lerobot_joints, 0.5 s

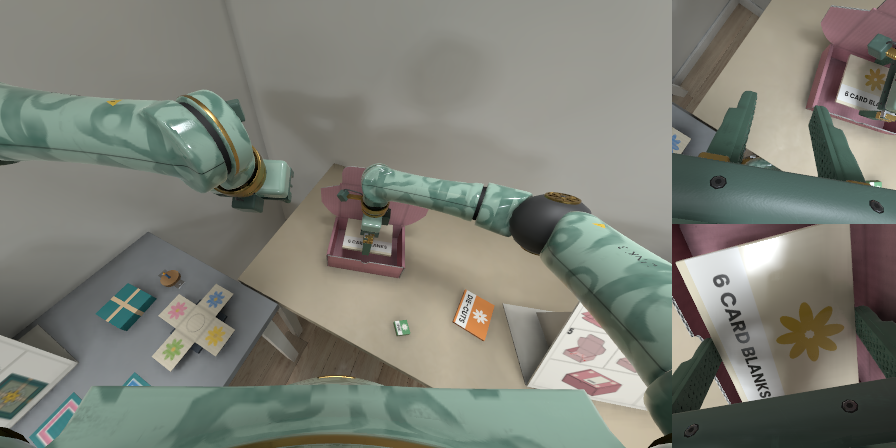R joints 72 19 -90 75 97 -92 7, 508 -93 94, 4 0 -100, 98 -19 4, 107. L joints 105 39 -94 134 99 -105 125, 419 121 340, 53 -4 -85, -8 -100 -1, 44. Torso joints 406. Base. Head 0 52. Camera 120 0 636, 62 0 -79, 1 -100 0
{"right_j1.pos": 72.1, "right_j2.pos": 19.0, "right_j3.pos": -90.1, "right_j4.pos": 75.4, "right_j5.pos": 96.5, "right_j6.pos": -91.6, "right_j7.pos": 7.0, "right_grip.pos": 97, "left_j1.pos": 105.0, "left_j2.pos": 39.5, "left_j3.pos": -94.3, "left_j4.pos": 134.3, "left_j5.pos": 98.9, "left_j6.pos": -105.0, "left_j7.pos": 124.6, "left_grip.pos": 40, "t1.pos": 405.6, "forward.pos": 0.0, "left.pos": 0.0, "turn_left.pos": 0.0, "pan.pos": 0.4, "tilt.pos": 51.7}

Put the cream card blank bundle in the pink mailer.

{"right_j1.pos": 69.1, "right_j2.pos": 17.7, "right_j3.pos": -90.1, "right_j4.pos": 71.4, "right_j5.pos": 94.1, "right_j6.pos": -88.7, "right_j7.pos": 3.0, "right_grip.pos": 86, "left_j1.pos": 105.0, "left_j2.pos": 39.5, "left_j3.pos": -94.3, "left_j4.pos": 134.3, "left_j5.pos": 98.9, "left_j6.pos": -105.0, "left_j7.pos": 124.6, "left_grip.pos": 40, "t1.pos": 405.6, "forward.pos": 0.0, "left.pos": -0.1, "turn_left.pos": 0.0, "pan.pos": 0.4, "tilt.pos": 51.7}
